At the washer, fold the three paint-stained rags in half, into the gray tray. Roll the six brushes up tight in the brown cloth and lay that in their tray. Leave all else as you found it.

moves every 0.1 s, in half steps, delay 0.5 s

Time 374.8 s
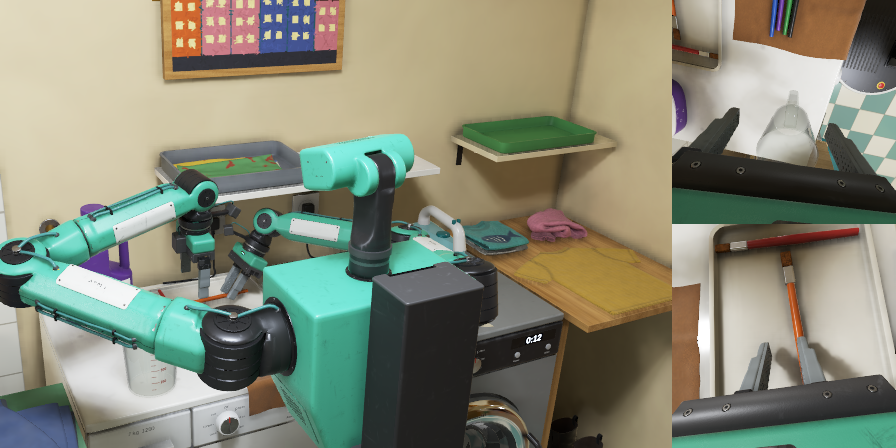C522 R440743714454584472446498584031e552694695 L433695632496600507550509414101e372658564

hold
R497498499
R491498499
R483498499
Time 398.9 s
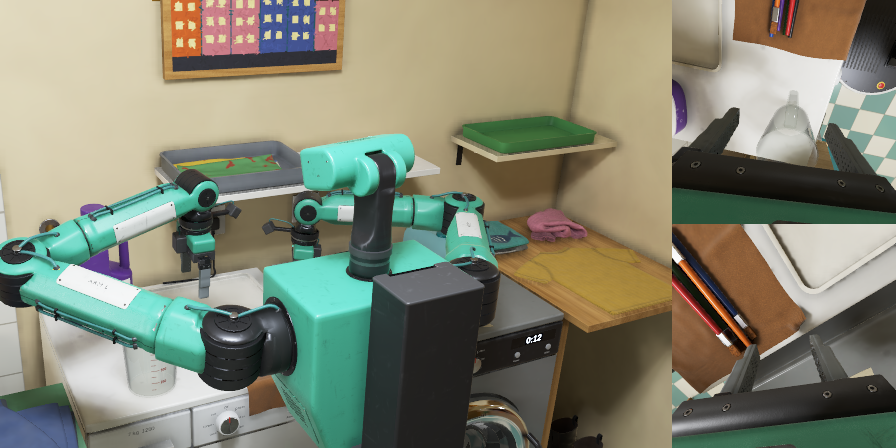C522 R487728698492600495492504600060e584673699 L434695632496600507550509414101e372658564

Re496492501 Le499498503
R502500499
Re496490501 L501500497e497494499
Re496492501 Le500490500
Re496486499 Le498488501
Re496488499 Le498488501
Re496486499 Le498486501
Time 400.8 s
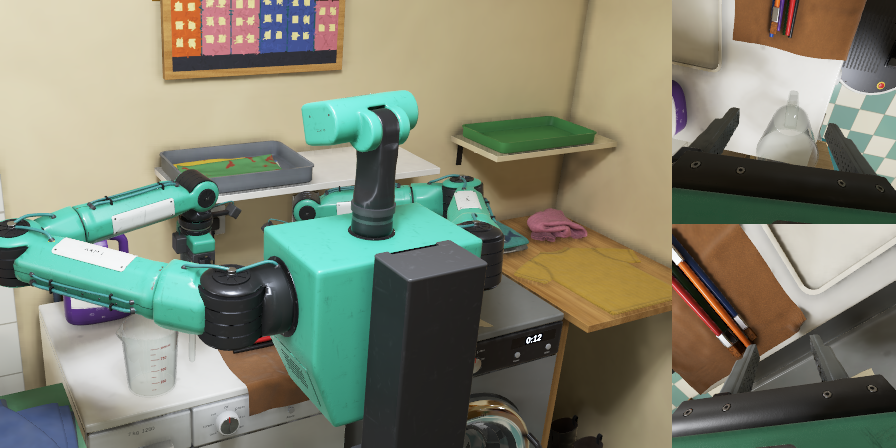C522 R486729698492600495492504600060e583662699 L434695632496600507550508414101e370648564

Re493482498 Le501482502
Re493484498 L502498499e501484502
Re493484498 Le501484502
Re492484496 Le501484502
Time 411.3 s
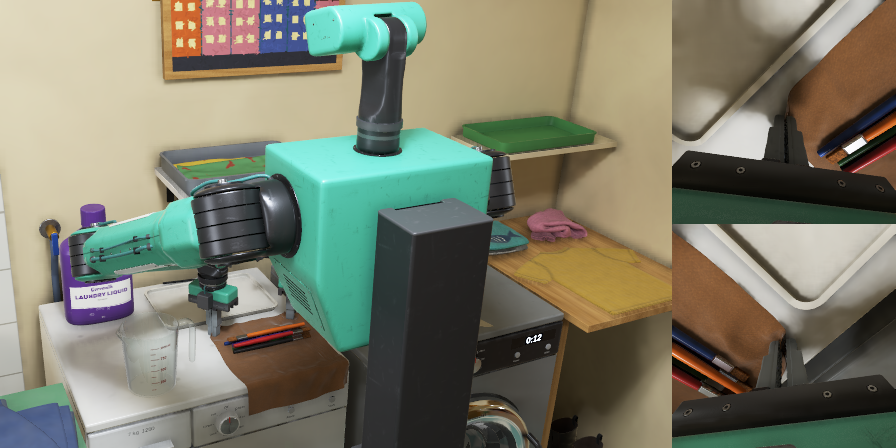C522 R483747698500600500515500599007e568655692 L437748670501600499592498460002e396661594

hold
hold
hold
hold
hold
L501502497
hold
L501504497
hold
hold
hold
hold
hold
hold
hold
hold
hold
hold
hold
L501502497
hold
L501504497
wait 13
R501502497500500500504 L501502497
R501500497500500500495 L501500497
R501500497500500500495
hold
hold
hold
hold
hold
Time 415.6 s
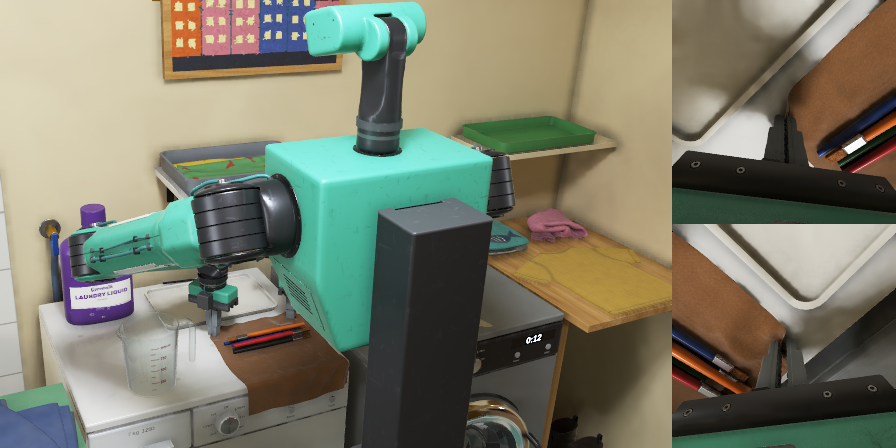C522 R483747698500600499515501599002e568655692 L437748670502600499592498460002e396661594

hold
L501500497
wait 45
R501496496501498502500 L501496497503500501500
R503492495501498504500 L501492497503500503500
R503484495504500505500 L503484495504500507500
R503476495505500509500 L503476495504498511500
R503472495506500511500 L503472495505498515500
R504472494505500509500 L503472495505500515500
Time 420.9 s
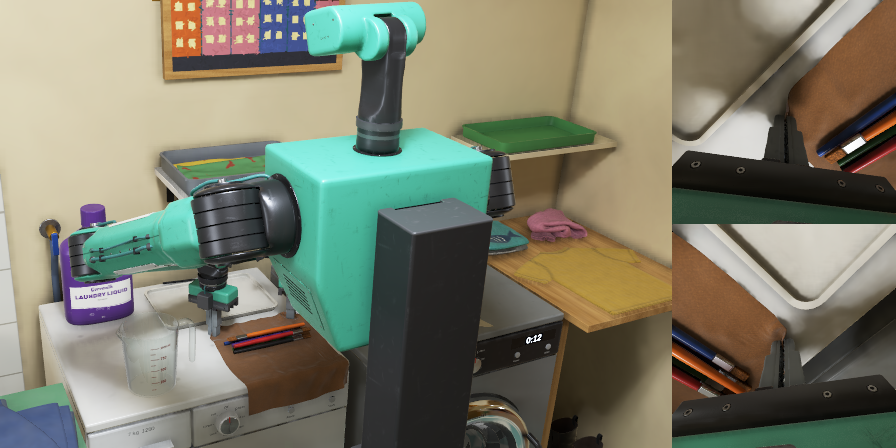C522 R483747698500600500515500599003e568655692 L438748670502600499592498460002e396661594

R504474494507500510500 L504474492507500515500
R504476492507500510500 L503476491507498515500
R505478490508498512500 L505478490507498515500
R506480487509496514500 L506480487506500517500
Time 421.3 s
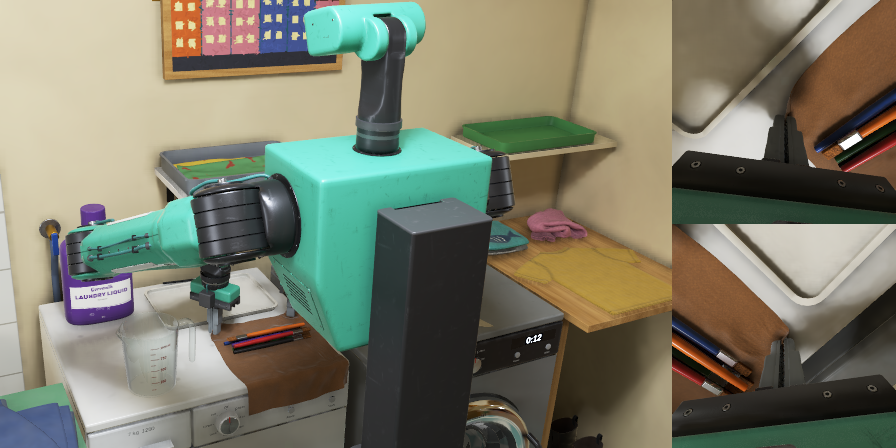C522 R483745698496600502514499599003e572654693 L438745670497600501592504461002e395660593

R510484484509496514500 L510482484506500519500
R511484482511496513500 L511484482509498520500
R510484484511496515500 L509484482508498518500
R508484485509496514500e529494499 L507486483506498517500
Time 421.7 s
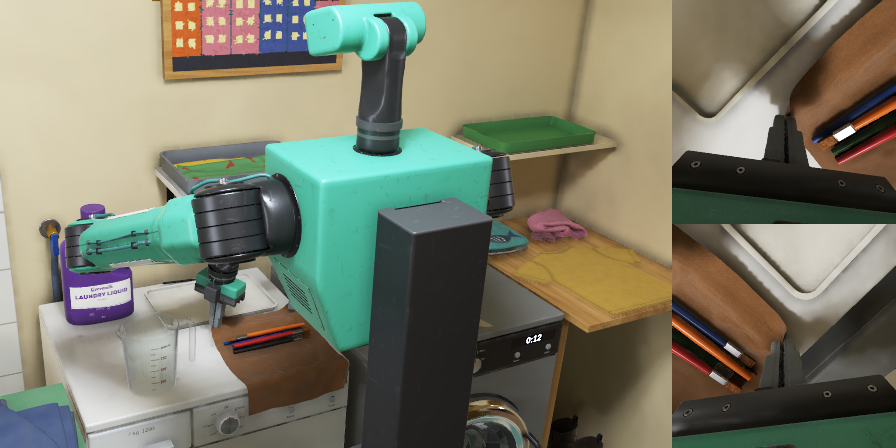C522 R484739697488599507514495599003e578652694 L438740669486599506591515462002e394657594

R506488487506498511500 L506488487504500513500e507492515
R503492491504498507500 L506492492505500509500
R502494493 L501494496
hold
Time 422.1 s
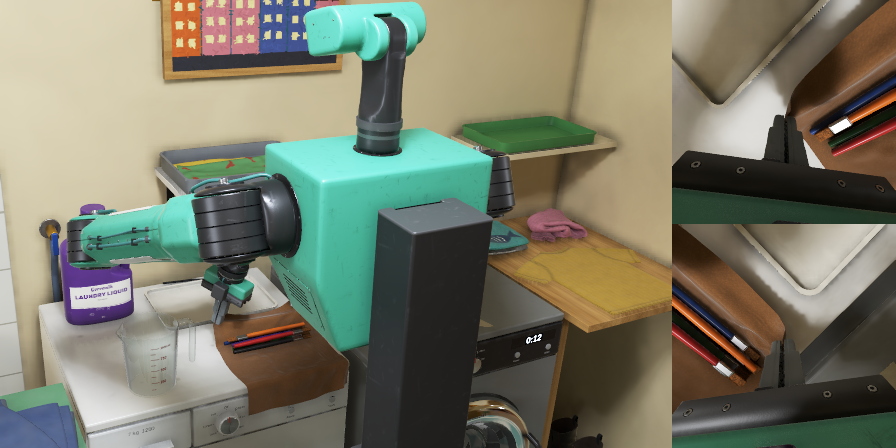C522 R486736694478597513512490599003e585651693 L440736666473596511588529463002e394656596

hold
hold
hold
hold
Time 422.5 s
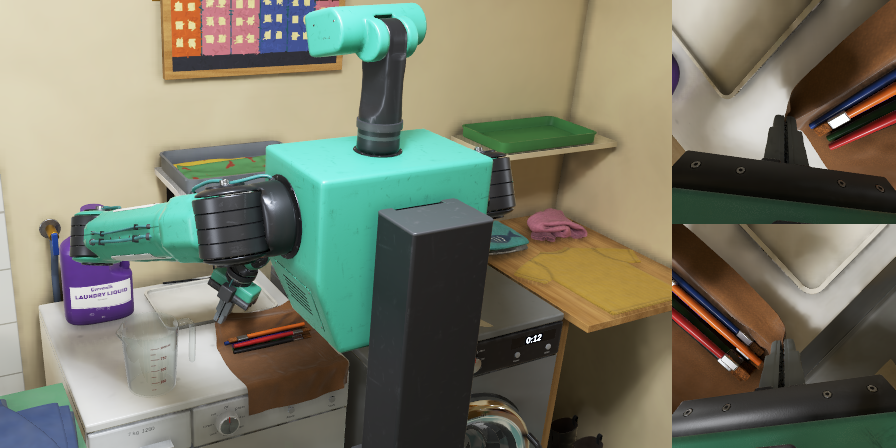C522 R487734692470594517511486598003e591651693 L442734664463592514585539465002e395654598

hold
R501498496504500501500 L501498496501500502500
R502498493507498502500 L502498493504500505500
R506498487510498505500 L505500490509500508500
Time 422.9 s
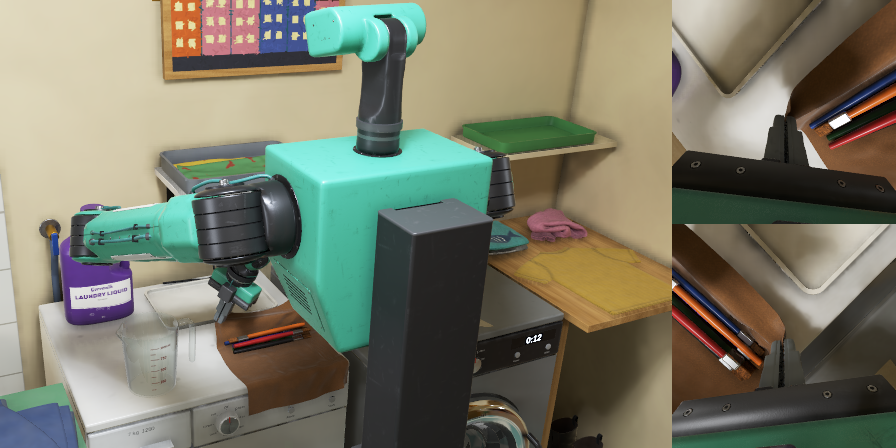C522 R487733692470594517511485598003e591651693 L441734663463592514585540465002e395654598

R510496484513496506500 L506500487511502509500
R511496482515496508500 L508498485512502511500
R509494482517494507500 L508498485512502511500
R508494480517494507500 L510500484513502513500
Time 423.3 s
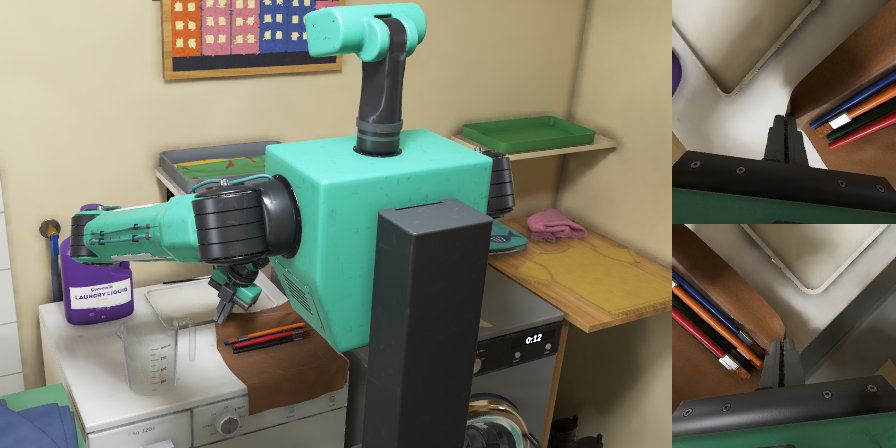C522 R487733691469593519511484598003e591651693 L442734663462591515585541466002e395654598

R509496482518494509500 L508498485513502513500
R509496482518494509500 L508498485512502511500
R510498480519496507500 L508498485512502511500
R509500482520496504500 L508502485514506510500
